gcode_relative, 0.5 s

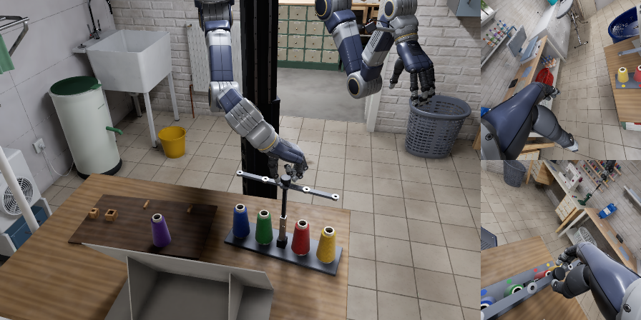R 599 -151 1148, 0 0 -100, 0 100 0, 29, tips 15 25 124, 24 70 125, 6 69 125, -10 41 66, -21 39 59. L 514 233 1295, 0 0 -100, -100 0 0, 96, tips 15 12 123, 21 -106 124, 4 -106 125, -13 -107 122, -28 -104 102. Base. Camera 1337 -452 1756, -80 19 -57, 26 96 -4

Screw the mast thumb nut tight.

T1 G91 G1 X-0.2 Y-0.1 Z1.0 A-0.2 B0.0 C7.4 S23.2
T1 M100 (thumb) -0.3 0.0 -0.1
T1 M100 (index) 0.0 -8.9 0.1
T1 M100 (middle) 0.0 -2.3 0.4
T1 M100 (ring) 0.0 0.0 1.2
T2 G91 G1 X-0.2 Y0.1 Z0.1
